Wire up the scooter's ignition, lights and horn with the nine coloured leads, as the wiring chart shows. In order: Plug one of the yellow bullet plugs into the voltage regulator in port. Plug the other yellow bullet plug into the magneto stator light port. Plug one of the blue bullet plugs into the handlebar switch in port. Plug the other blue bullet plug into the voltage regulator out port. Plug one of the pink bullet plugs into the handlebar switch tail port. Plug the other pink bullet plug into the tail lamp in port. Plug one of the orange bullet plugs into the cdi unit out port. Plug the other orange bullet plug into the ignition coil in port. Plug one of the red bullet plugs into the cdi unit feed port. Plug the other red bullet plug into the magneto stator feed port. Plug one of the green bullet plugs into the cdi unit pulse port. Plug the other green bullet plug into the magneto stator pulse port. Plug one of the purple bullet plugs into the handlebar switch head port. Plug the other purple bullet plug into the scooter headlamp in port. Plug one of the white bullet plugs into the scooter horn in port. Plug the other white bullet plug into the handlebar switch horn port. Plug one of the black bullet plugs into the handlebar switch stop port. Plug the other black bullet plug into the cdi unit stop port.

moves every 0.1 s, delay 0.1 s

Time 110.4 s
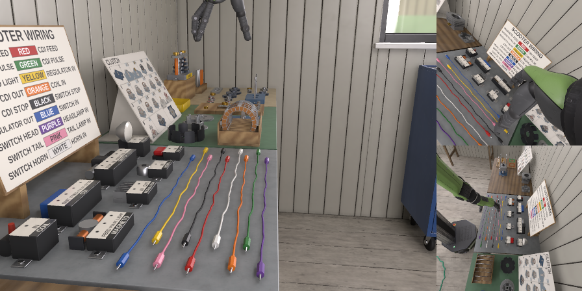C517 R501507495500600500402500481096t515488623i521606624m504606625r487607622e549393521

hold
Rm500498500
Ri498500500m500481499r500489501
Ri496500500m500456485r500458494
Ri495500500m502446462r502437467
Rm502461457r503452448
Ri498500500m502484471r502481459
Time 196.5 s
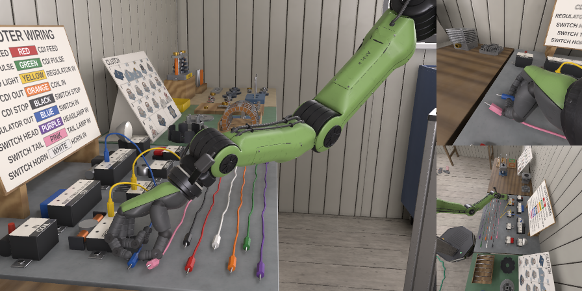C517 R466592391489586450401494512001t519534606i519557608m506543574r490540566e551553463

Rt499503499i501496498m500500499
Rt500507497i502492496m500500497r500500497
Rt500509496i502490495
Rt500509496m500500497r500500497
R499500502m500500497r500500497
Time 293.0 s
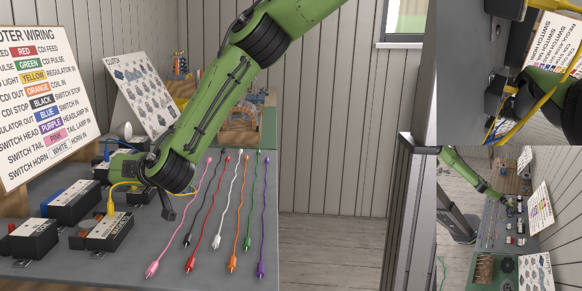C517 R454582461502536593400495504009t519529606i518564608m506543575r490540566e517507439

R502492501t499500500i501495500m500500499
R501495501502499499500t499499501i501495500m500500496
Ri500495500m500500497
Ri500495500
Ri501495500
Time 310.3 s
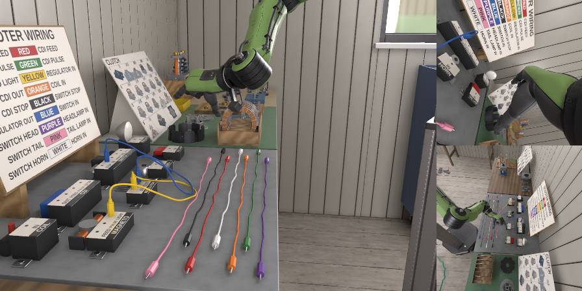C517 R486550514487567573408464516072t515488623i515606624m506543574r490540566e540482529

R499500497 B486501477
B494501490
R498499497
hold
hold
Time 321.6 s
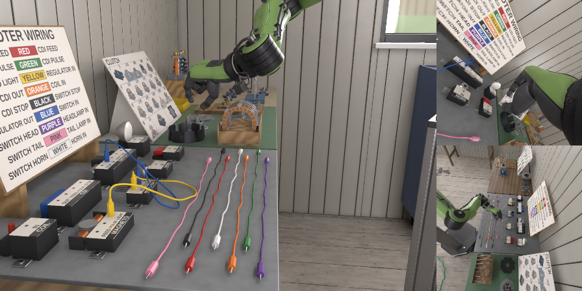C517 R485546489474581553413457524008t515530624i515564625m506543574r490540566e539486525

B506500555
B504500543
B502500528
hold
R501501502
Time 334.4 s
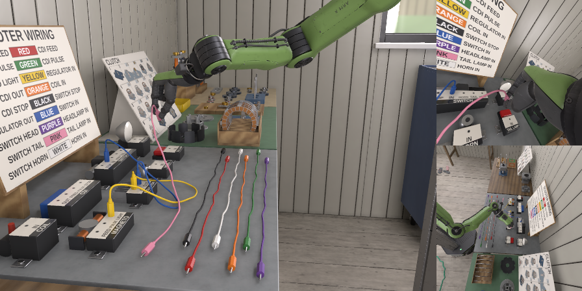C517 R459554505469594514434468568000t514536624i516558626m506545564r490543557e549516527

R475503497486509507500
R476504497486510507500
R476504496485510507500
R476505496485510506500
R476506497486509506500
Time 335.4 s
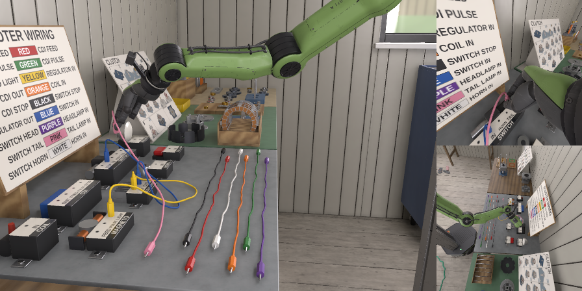C517 R434562499450584481464499593000t513536624i516558626m506545563r490543556e539519506

R500517501499498500500t503514495i502485495
R501509500t503513496i502487496
R501503500t503509497i502491497
Rt502508498m500500501r500500501
Rr500499501
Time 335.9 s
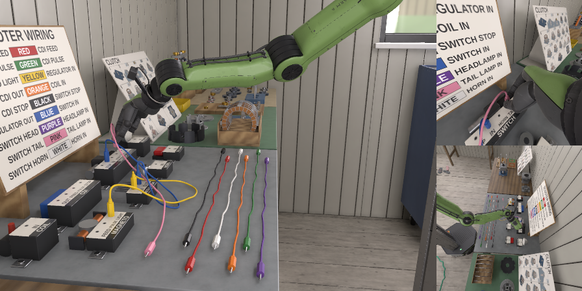C517 R433570499450584477461502592000t514536624i516558627m506545563r490543556e539521504

Ri501492498m500500501
Rt502510497m500500501r500499501
R500501500
R501504500499499501500
R501506500
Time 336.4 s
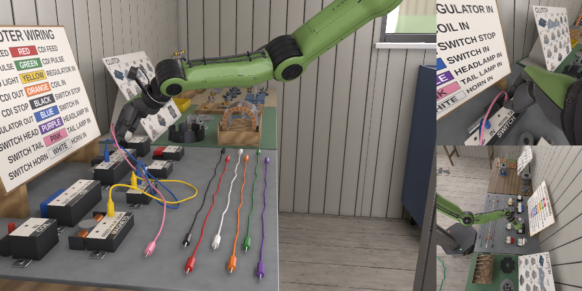C517 R433570499450584478461502592000t514536624i516559627m507545565r490542557e539521504

R501506500
R500504500500499500500
hold
hold
R501503500i501488496
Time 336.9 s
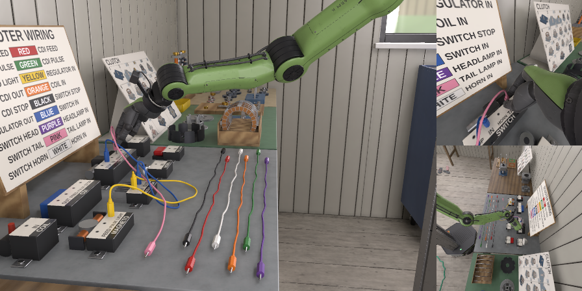C517 R434572499450583476460502591000t514537624i516559627m507545565r490542557e540521504

R501505500500499500500t502511497m500500499r500501500
R502507500t502512496i502486495r500501499
R502507500500499500500t502515495i503485495
R501505501t502517494i503483494m500500499
R499501501t502519493i503481493
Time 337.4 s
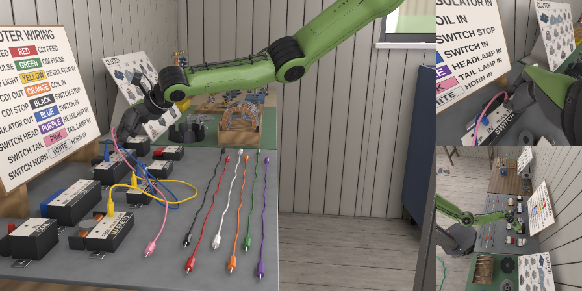C517 R434573499450583475458502591000t515536624i517558626m507545564r490543557e540522505

R499501500500501499500t502521492i502479491
R500501500t502523491i502477490r500500499
Rt503521492i502479491
Rt504522491i504477490
hold
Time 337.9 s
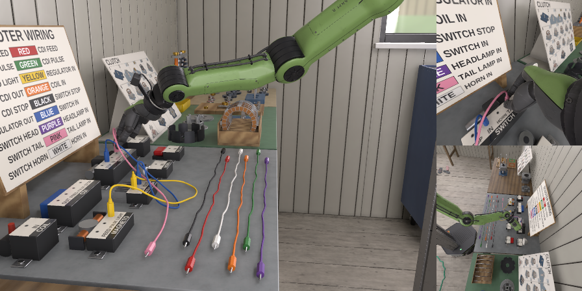C517 R434573499450583476459502591000t514537624i516557626m507545563r490543556e540522504

Rt503517494i502483493
Rt500506498i499494498
Rt500499500i499501500
Rt500497500i499502500
Rt500497500i499503500
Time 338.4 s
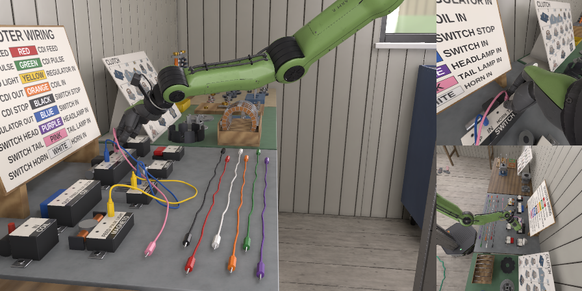C517 R434573499450583476459502591001t514536624i517559627m507545563r490543556e540522504

Rt500496500i499503499
Rt501496500i499504499m500500502r500498505
Rt501498500i499502499m500499507r500497506
Rm500499505r500498507
Rm500498505r500500505
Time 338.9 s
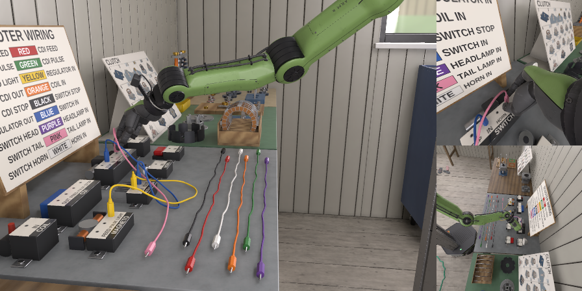C517 R434574500450583476459502591008t514530624i516563625m507544566r490541560e540522504

Rm500499504r500500504
hold
Rm500500502
Rm500501502
R499498499501499500500
R499497499501498501500t500503500i500496500
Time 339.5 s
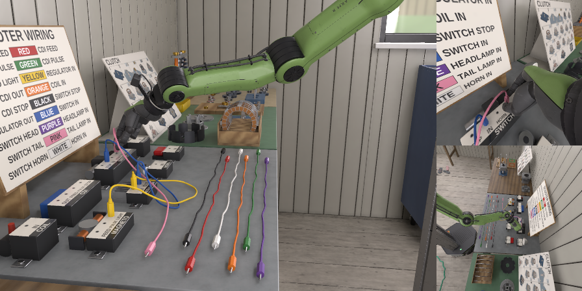C517 R434574500450583476459502591007t514531624i515563625m507543573r490540566e540522504

Rt500504500
Rt500504500i500495500
R500500500t501504500i501495500
Rt500502500i500498500
Rt501512496i502488495m500500499r500500499
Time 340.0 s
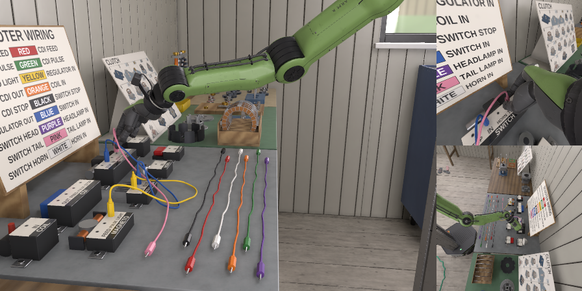C517 R434573499450583475457501590002t515534624i516559626m507543574r490540566e540522505

Rt503524490i505476489m500500497r500500497
Rt505533483i507468482
Rt504532484i506469483m500500497r500500497
Ri507468483m500500497r500500497
R500500500m500500497
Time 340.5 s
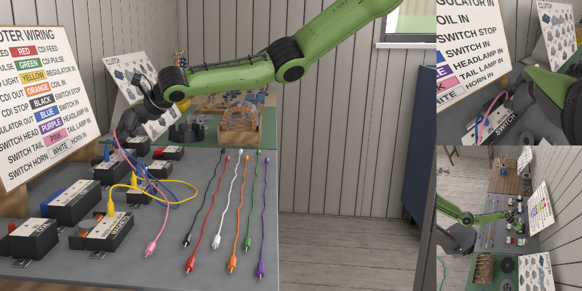C517 R434573499450583475457501590000t515537623i516557625m507544571r490540562e540522505

R500502500t505531485m500500497r500500497
R501505500500499500500
R501507500m500500497r500501497
R501509500500498499500
R501511500m500500497
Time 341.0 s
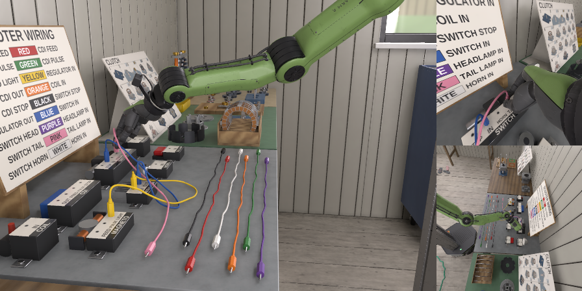C517 R434573499450583475456501590000t515537624i516557625m507544566r490540558e540522504

R502513500500498499500m500501498r500501499
R502514500
R502515501500499498500
Rm500500499r499501499
R502511500
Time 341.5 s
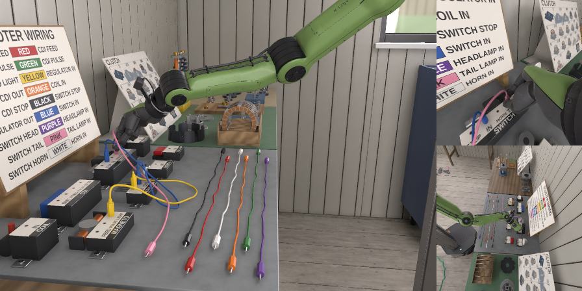C517 R434575499450582473454501589000t516537624i516557625m507545563r490542556e541522504

hold
hold
R500504500500501498500
R499498501500503498500
R499497501
R499497500t502525489i505475488
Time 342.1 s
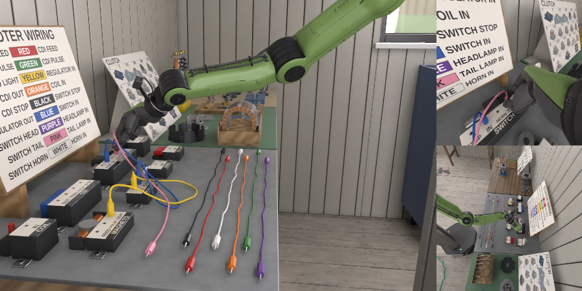C517 R433575499450583474456501590000t515536624i516557625m507545563r489543555e540522504

Rt501509497i501491497
Rt501499500i500501500
R500498501t501498500i500502500
Rt501498500i499503500
R500499500500500500500t501498500i499503500
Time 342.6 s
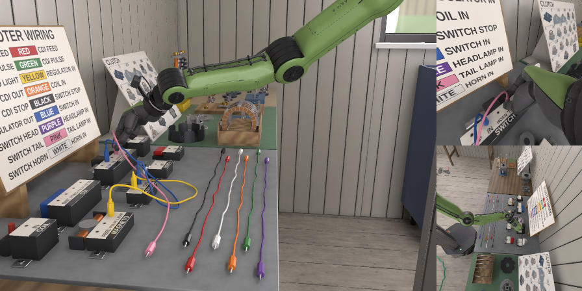C517 R433574500450583475456501590003t514533624i516559625m507545563r489543555e540522504

hold
Ri500501500
R501500500
R504496501501501500500
R507490503502502500500t500499500i500501500m500500502r500499503
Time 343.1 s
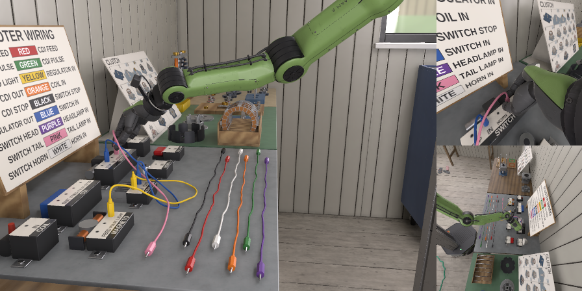C517 R433574500450583475457501590006t515532624i515562625m507545563r489543555e540522504

R511482504503503501500m500499507r501498506
R514475504503504502500m499499505r501497507
R514467502504503503500m499498505r500499506
R513463497505500504500m499500505r500500504
R518471487504494505500r500500503
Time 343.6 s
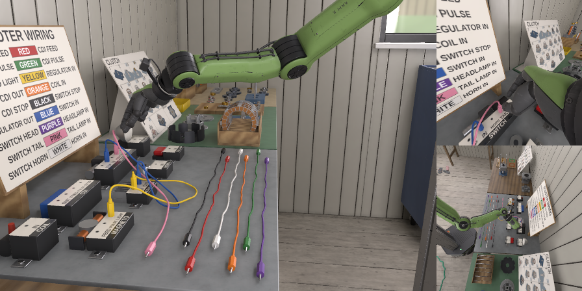C517 R439561502446582483461494592007t515531624i516563625m506542569r490540564e544521514

R523483479503489506500m500501504
R523492475500488506500r500500501
R519496474498488505500
R515499477497490503500
R511501481497492502500
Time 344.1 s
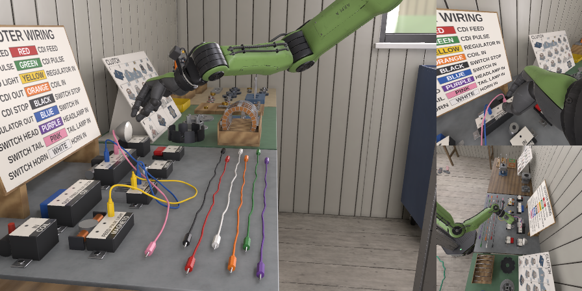C517 R450553490442577474446487583007t515531624i516563625m506543574r490540566e550518526

R506501488498495501500
hold
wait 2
Ri500501500
Rt500495501i499507501
Rt499482503i498520503
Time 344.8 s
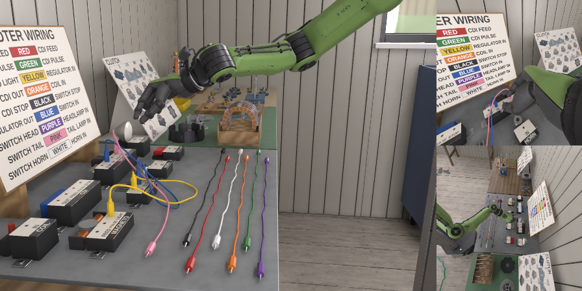C517 R452553486442576469442488580007t515531624i516563625m506543574r490540566e552518528

Rt500469502i499530501
Rt500466498i500533496
Rt501475496
Ri501511497
hold
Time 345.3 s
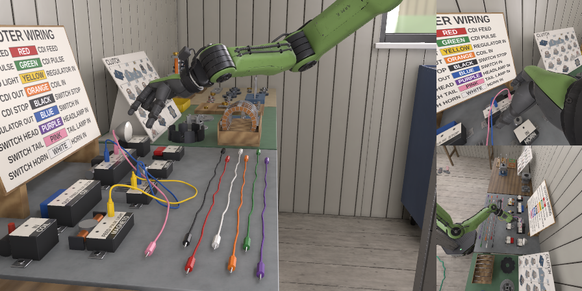C517 R452553486442576469442488580065t515493625i514602625m506544574r490540566e552518528

hold
hold
B500500508
B500500523
R500500499 B500500540
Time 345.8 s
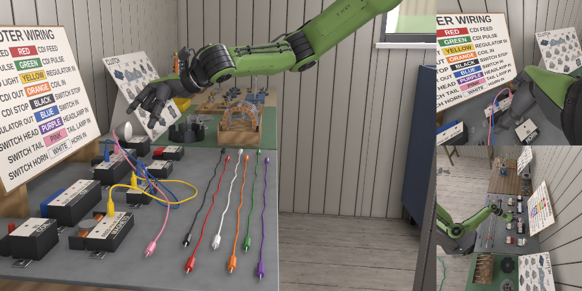C517 R452553484443575468441489580072t515488623i515606624m506544574r490540566e552518528

R500500498 B500500553
R500500497 B500500563
B500500569
B500500572
B500500569
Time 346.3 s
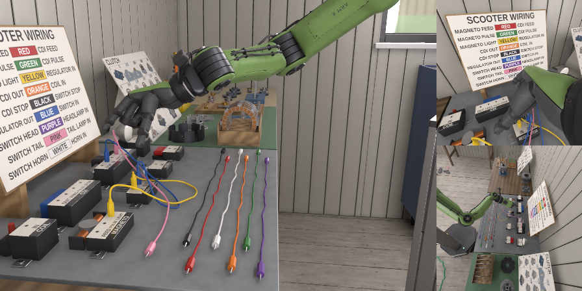C517 R451553441451576456425489565072t515488623i515606624m506544574r490540566e540518508

B500500562
B500500552
B500500539
R500499501 B500500523
R500500502
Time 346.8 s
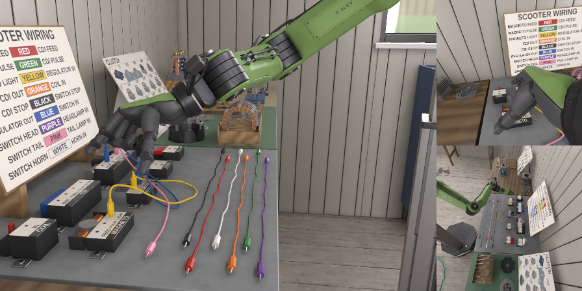C517 R459553404461576448414489549072t515488623i515606624m506544574r490540566e532518485

R500500502499500500500
hold
hold
R500500500
hold
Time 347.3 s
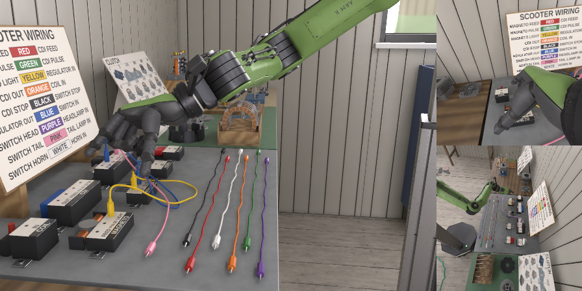C517 R459553404461575447413489549072t515488623i515606624m506544574r490540566e532518484

hold
R504507499502497500500t500507502i500498501
R508515496504493499500t500516502i500490502
R513523495504490498500t500515500i500489502
R515529494505488498500t500510496i500488498
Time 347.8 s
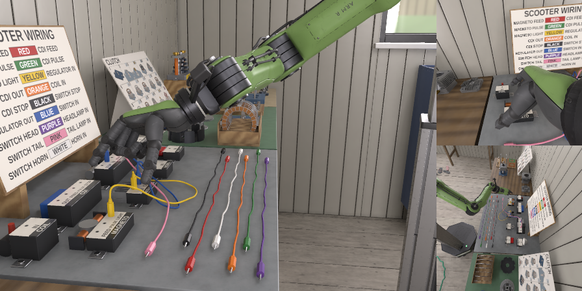C517 R461558403465577447410488542057t516499625i515598626m506544574r490540566e533519484

R516533495505487498500t500507492i500489493
R515535496504488498500t500511484i500488486
R513533498503491498500t500510486i501489485
R510529499503493498500t500511491i501490490
R508525500502494498500t501510497i501490496
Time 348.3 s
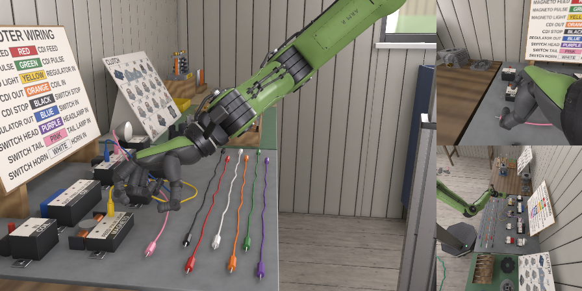C517 R469575401479583448403489523029t516516608i516577610m506544574r490540566e539525485

R506520500501495499500t502511499i501494499
R504511500i501495500
Rt500502500i500499500
R501500500t499497499i501495498m500500499r500500499
Rt499497500i500497500m500500499r500501500
